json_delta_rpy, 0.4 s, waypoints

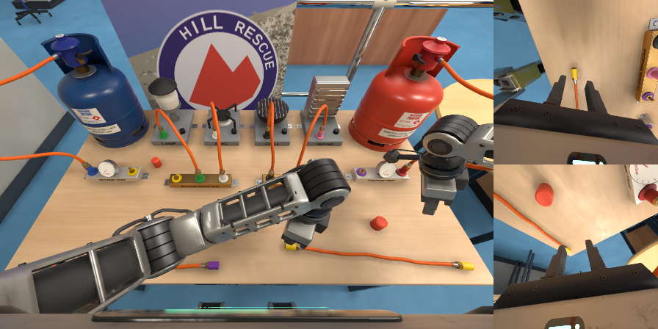R 327 -444 866, -20 -38 -90, 89 -45 -1, 37. L 263 -106 850, -3 4 -100, 91 -42 -4, 37. Base. Head 0 54. Camera 113 0 1323, 58 0 -81, 0 -100 0

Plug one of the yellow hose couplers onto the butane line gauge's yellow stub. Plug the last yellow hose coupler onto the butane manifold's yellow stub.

{"right": {"position": {"x": -116.6, "y": -103.2, "z": -41.7}, "rotation": {"roll": -17.6, "pitch": 8.9, "yaw": 18.4}}, "left": {"position": {"x": -10.6, "y": -21.2, "z": -30.7}, "rotation": {"roll": 8.5, "pitch": -5.0, "yaw": 15.2}}, "base": {"forward": 0.1, "left": -0.1, "turn_left": 0.0}}
